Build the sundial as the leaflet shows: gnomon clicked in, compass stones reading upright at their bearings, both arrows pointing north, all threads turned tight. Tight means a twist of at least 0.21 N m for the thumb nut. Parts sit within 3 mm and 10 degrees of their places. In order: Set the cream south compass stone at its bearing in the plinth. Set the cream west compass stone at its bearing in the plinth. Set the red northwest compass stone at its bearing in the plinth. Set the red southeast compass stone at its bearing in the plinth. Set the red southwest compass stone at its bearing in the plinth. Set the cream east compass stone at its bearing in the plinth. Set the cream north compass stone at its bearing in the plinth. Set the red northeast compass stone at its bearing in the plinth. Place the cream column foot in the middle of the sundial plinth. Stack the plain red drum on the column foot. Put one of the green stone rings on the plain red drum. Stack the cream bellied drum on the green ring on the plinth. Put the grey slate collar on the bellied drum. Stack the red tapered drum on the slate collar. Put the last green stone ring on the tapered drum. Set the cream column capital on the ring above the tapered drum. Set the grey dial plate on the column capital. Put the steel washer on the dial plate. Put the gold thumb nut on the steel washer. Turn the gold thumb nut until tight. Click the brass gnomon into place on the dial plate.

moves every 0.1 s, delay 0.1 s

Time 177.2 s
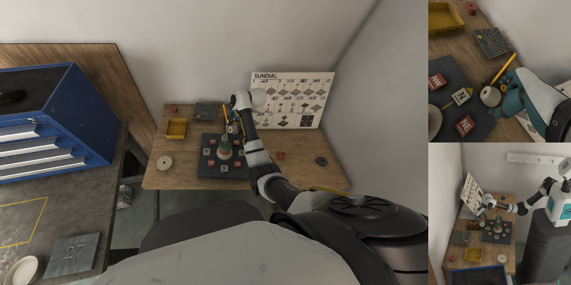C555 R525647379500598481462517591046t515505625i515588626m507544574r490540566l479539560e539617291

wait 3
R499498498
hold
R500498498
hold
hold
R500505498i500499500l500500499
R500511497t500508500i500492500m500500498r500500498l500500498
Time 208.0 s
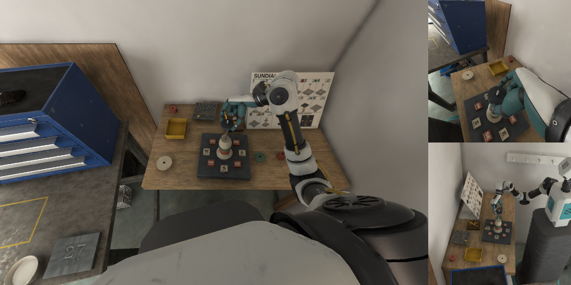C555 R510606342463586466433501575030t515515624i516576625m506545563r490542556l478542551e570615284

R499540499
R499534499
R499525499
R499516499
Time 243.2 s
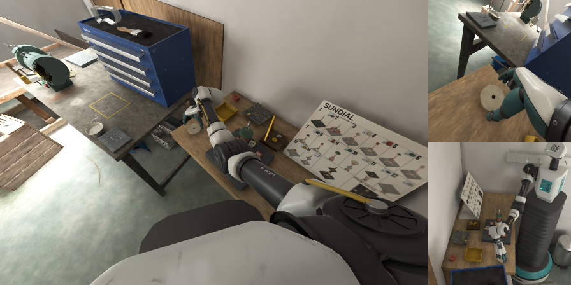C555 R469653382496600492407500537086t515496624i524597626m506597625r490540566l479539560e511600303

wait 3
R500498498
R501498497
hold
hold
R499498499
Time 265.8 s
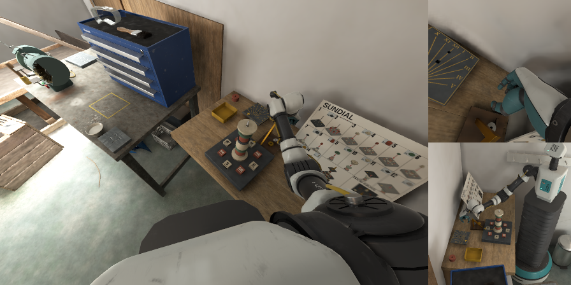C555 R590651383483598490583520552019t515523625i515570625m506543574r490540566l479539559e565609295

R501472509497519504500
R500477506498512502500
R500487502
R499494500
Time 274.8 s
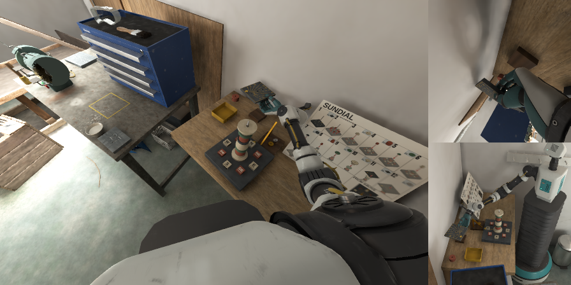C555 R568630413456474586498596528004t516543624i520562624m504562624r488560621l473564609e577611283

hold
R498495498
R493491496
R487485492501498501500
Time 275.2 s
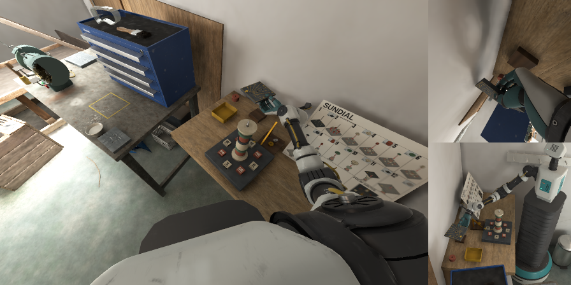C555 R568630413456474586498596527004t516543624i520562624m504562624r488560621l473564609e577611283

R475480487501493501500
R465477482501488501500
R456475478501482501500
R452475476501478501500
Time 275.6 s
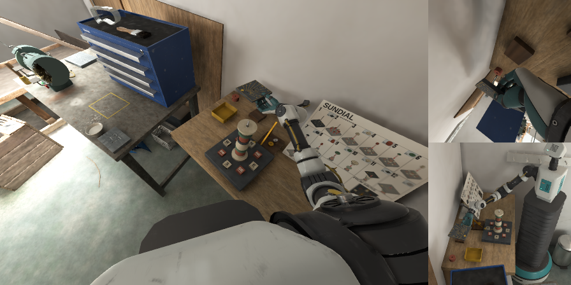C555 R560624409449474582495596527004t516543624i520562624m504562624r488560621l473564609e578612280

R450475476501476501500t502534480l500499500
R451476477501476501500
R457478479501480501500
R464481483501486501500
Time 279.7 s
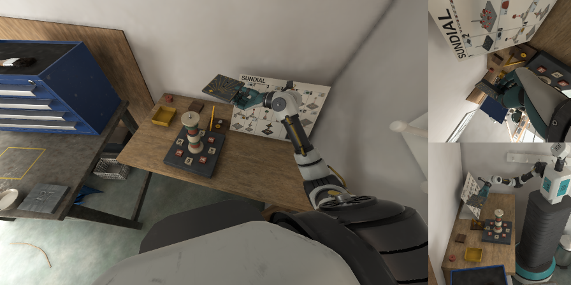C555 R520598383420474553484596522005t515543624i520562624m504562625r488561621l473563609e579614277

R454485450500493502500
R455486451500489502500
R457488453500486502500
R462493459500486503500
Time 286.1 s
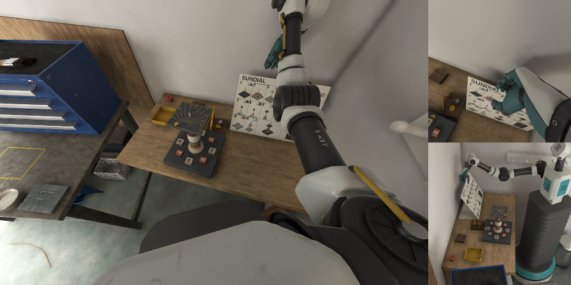C555 R557584409462590480529532590028t515525624i521568625m504569625r487569622l472571610e550566324

hold
R499498499
hold
hold
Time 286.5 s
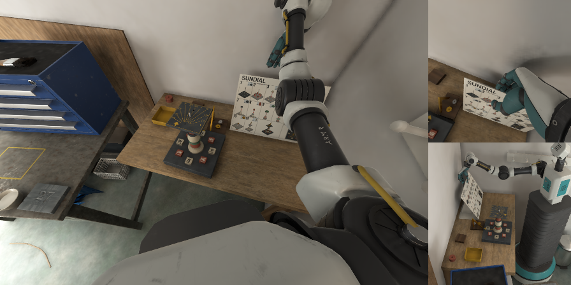C555 R558583410462591481529532590028t515525624i521568625m504569625r487569622l472571610e551562325

Ri500501500
Rt500495502i500508502m500494497r500498499
Rt500482502i498521502m501480483r501484490l502492498
Rt500471500i496527500m502476466r502472470l506475485
Rt500470497i495528496m502483457r503474457l507469467
Rt500479497m501496472r501490461l503479457
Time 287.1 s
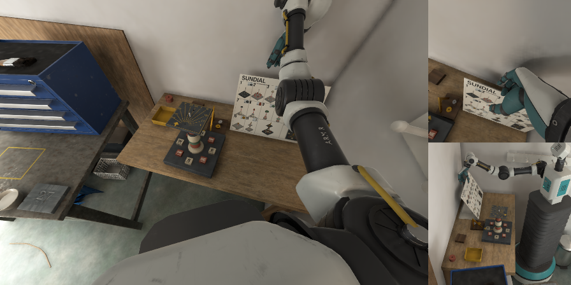C555 R558583410462591481529532590051t515503626i518593627m505545598r489545600l477552600e551562325

Ri498509498m500499488r500499476l501493468
Rm500500495r500501492l500500486
Rr500500498l501500498
Rr500500498l501500498
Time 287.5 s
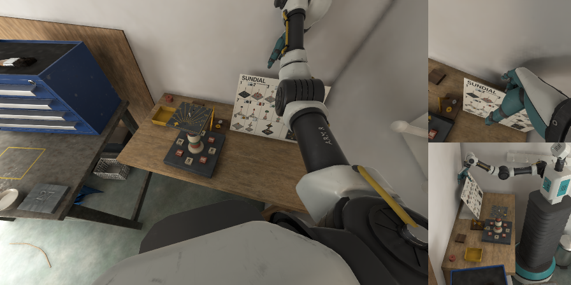C555 R558583410462591481529532590072t515488623i515606624m506543576r490540569l479539563e551562325

Rm500500499r500500498 B500500504
Rr500500498 B499499514
Rl500500499 B498497527
R499498498500499500500r500501499 B497496541
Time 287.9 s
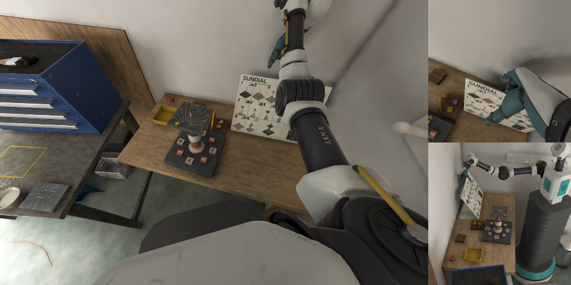C555 R558583410462591481529532590072t515488623i515606624m506544575r490540567l479539561e550562325

B497495553
B496494563
B496492570
B496492576
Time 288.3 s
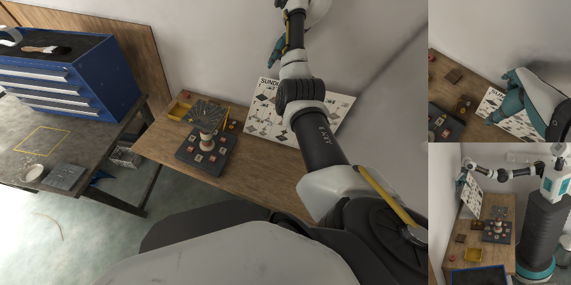C555 R558584410462590480529532590072t515488623i515606624m506543575r490540566l479539560e549562326

B496492579
B495493577
B495493574
B496493569
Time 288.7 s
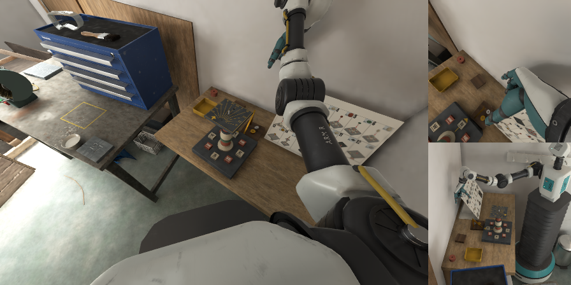C555 R558584410462590480529532590072t515488623i515606624m506543575r490540566l479539560e551562325

B497494561
B497495551
B498496539
B498497526
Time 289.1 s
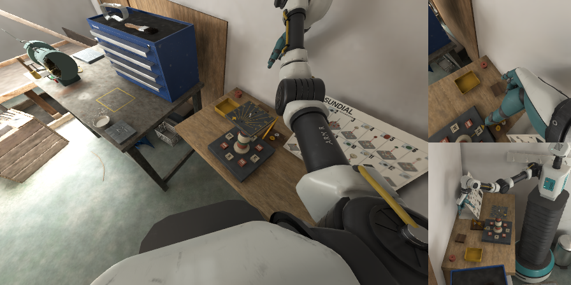C555 R558584410463591480529532590072t515488623i515606624m506543575r490540566l479539560e551562325

B499499512
hold
R499498497
hold
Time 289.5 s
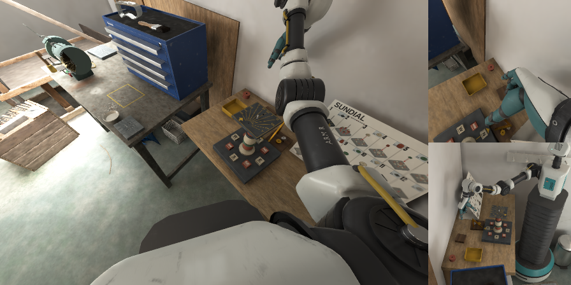C555 R558583410463591480529532590072t515488623i515606624m506543575r490540566l479539560e551562325

hold
hold
hold
hold
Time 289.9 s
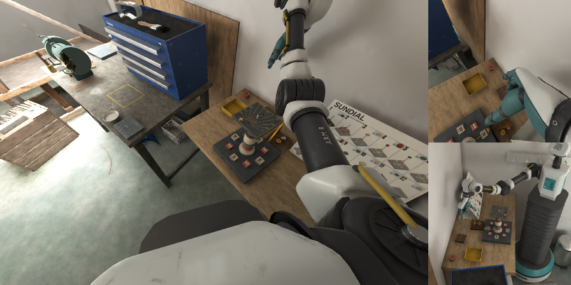C555 R558584410462591480529532590072t515488623i515606624m506543575r490540566l479539560e551562325

R504503492499502499500t500509501i500496501
R510510486498503499500t500516501i500488502
R518518479498504499500t500515498i500485501
R522522475499504499500t500512493i500486495
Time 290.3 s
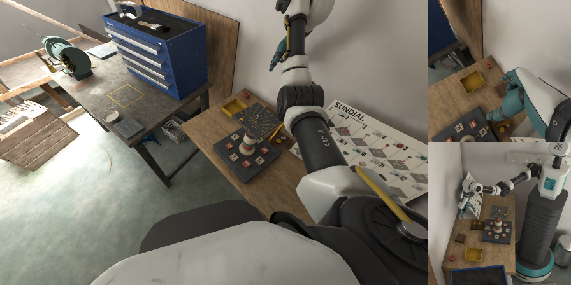C555 R563588406463591480532533589052t515502624i515594626m506543575r490540566l479539560e555570322

R525526473501504498500t501512485i500489488
R524527474504503498500t501510485i501489483
R524528474506501497500t501512490i501490488
R523527474508499497500t500505496i501492494
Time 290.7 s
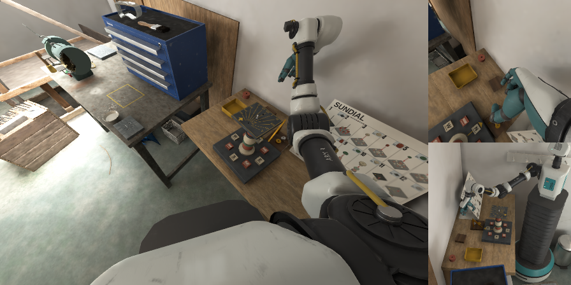C555 R571598397464592484537529588031t516515609i516579611m506543575r490540566l479539560e564583315

R523528474509498497500t500503499i500497499
R523528475510498497500t500501499i500498499l500500499
R522529476510499496500t500506498i500494498m500500498r500500498l500501498
R521530477509500495500t500501499i500497499m500500499r500500499l500500499
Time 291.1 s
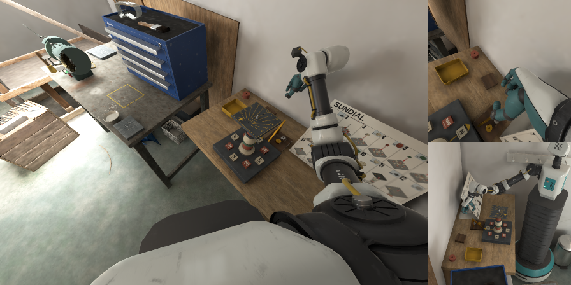C555 R581610388469595496536516592024t516520607i517573607m506544574r490540566l479539560e582595297

R520531478507501493500t500505499i501494499m500500498r500500498l500501498
R519532479506503492500t500499501i499502501m500500501r500500501l500500501
R516535481507504492500
R512538482509504494500i499504501
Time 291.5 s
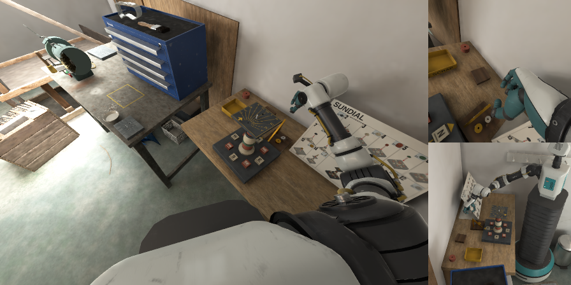C555 R590625379480598508540501592020t516523606i517571607m506543574r490540566l478539559e600596274

R507540484511505496500l501500500
R504541485512506498500
R499542488510508498500
R497541492505510498500
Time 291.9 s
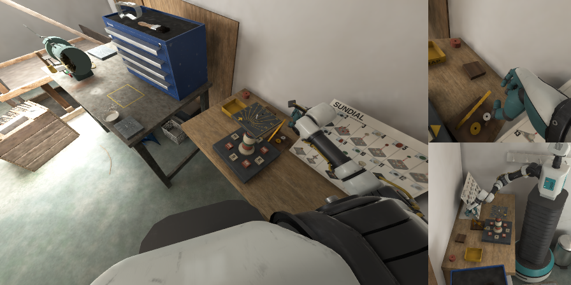C555 R593640375485596522546487588021t516522607i517573608m506544574r490540566l479539559e602598264

R494536498498512498500
R493530502493512498500
R493523503493509498500
R496517502496505498500
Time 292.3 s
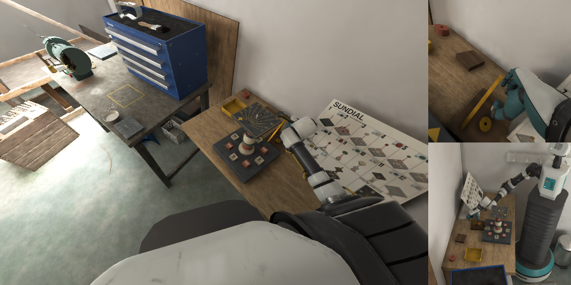C555 R591654374491597521558488580021t516522607i517573608m506544574r490540566l479539559e589613262

R498509500
hold
R499498499500500500500
hold
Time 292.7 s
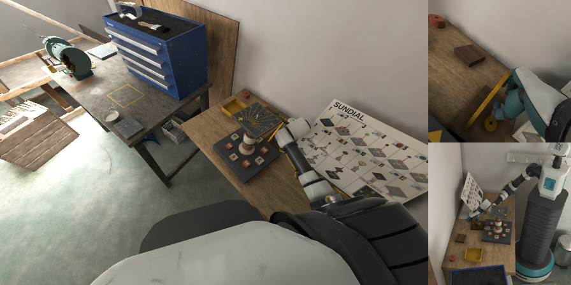C555 R591658374493598519560489579021t516522607i517573608m506544574r490540566l479539559e583617264

R499498500
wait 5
R500498500
hold
hold
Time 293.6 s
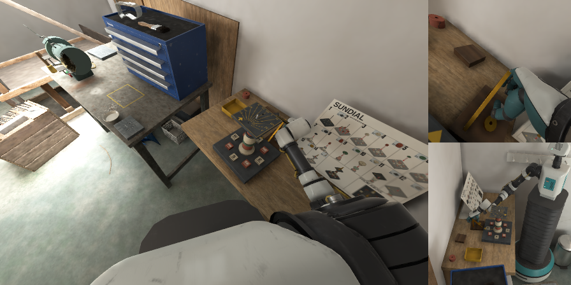C555 R591658374493598519560489579021t516522607i517573608m506544574r490540566l479539559e583616264

R499499500
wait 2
R498505500
R497511500
R497514500
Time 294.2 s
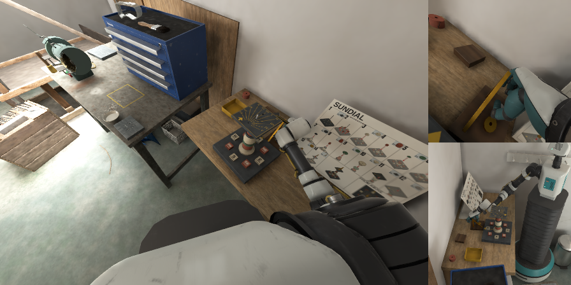C555 R591658375493598519560489579021t516522607i517573608m506544574r490540566l479539559e582617265

R498512500
R498508496
R497504491
R496503485t500498500
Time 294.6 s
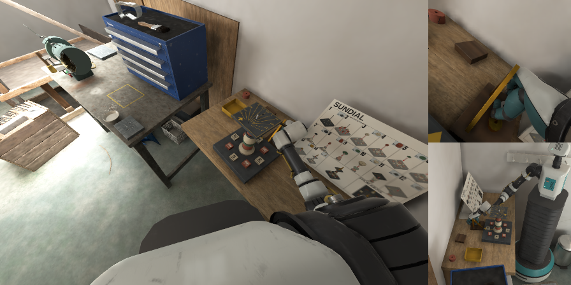C555 R590663374492598519560489579020t517523606i517573608m506544574r490540566l479539559e580619264

R496501483
R495501482
R496500484t499498500
R497497491
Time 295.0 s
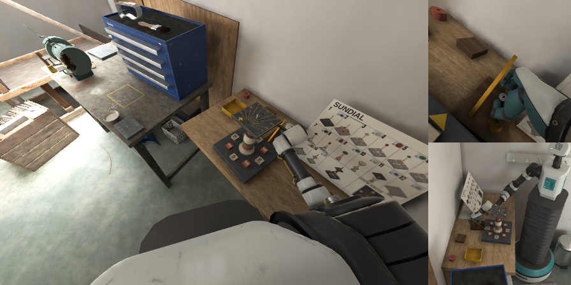C555 R589664368492598519560490579021t517522606i517573608m506544574r490540566l479539559e583618258

R500494499499501500500
R503492503496501500500
R507492503493502500500
R508495501491502499500t500501500
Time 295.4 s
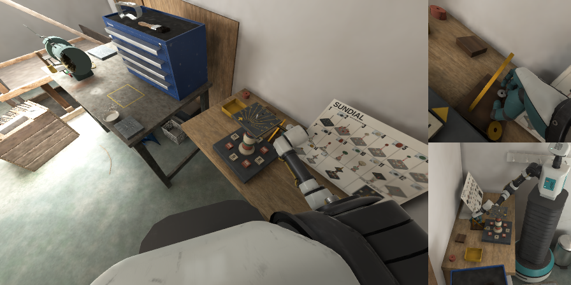C555 R589662367492598517561491579023t516520606i517573608m506544574r490540566l479539559e583618259

R508498500491503499500
R504500499494502500500
R501499500
hold
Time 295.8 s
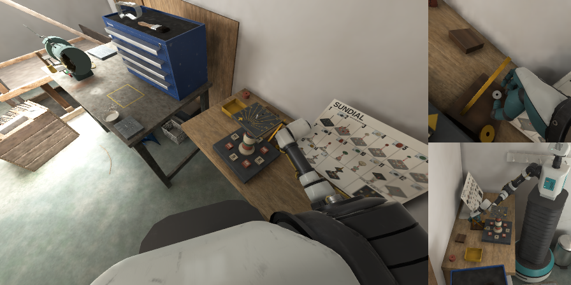C555 R592662367493600506564500577022t517521606i517573608m506544574r490540566l479539559e583616264

hold
R499498499
hold
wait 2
R499501500500503499500
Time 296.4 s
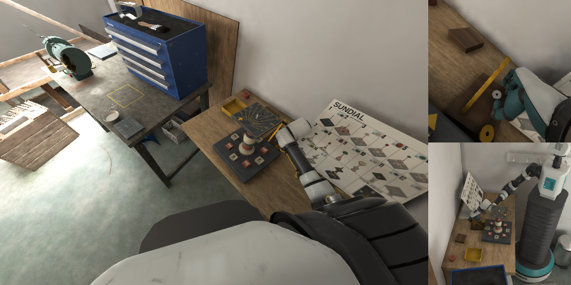C555 R592662367493600506564500577022t517521606i517573608m506544574r490540566l479539559e583616264

R499503499499506499500
R498505499499507499500
R498505499499506499500
R498506500
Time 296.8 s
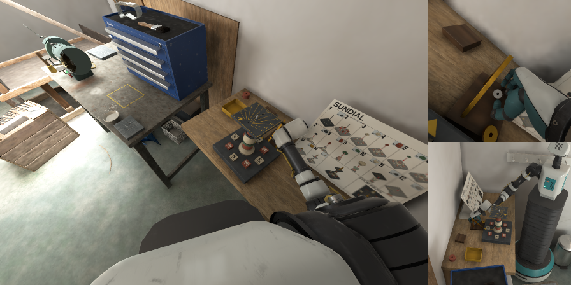C555 R592664367494600505569500572022t517521606i517573608m506544574r490540566l479539559e580618265

R499506500
hold
hold
hold
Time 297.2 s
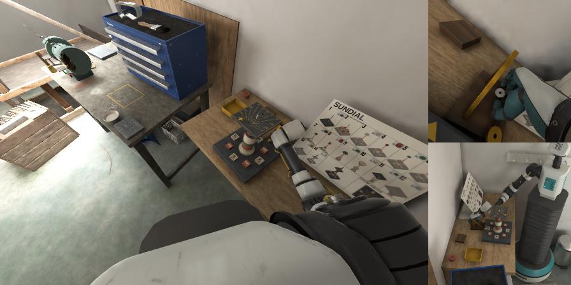C555 R592666367495600505570500571022t517521606i517573607m506544574r490540566l479539559e578619266

Rt501505500i501495500
hold
Ri501495500
Ri500495500
Rt500501500i500495500
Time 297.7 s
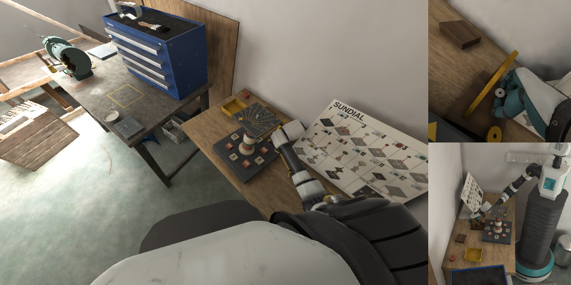C555 R592666367495600505570500571014t517526606i518566608m506544574r490540566l479539559e578619266

Rt500502500i500495500
Rt500503500i501495500
Rt500504500i501495500
Rt500501499i500499499
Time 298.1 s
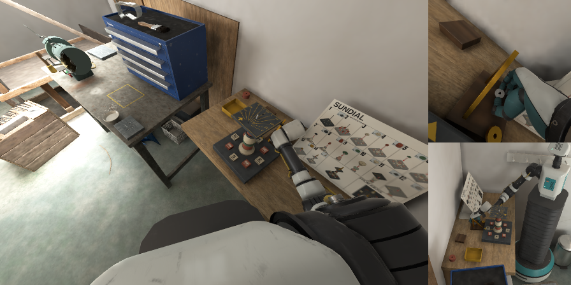C555 R592666367495600505570500571010t517528607i518562608m506543574r490540566l479539559e578619266

Rt500503499i500497498m500500497r500500497l500500498
R499498500t500503498
R498495500t501504499i501495498m500500497r500500497l501500497
R498492500m500500497r500500497
